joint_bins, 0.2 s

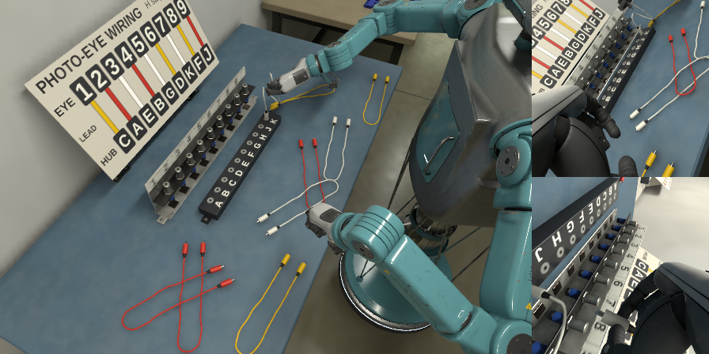R joints 57 47 -68 115 7 -54 0, 580 -190 163, 75 -39 -53, 49 87 5, 1, tips 18 35 105, 19 56 108, 7 45 63. L joints 13 60 9 124 82 -84 -14, 391 322 194, 0 0 -100, -70 71 0, 14, tips 17 -26 107, 17 -68 107, 6 -43 75. Torso joints 351. Base. Camera 455 705 909, 9 -59 -80, -99 -15 0

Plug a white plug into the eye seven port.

140 109 120 94 129 151 120 0 128 128 128 128 128 128 128 128 128 128 128 128 128 128 128 128 37 128 128 128 128 128 128 128 128 128 127 128 128 128
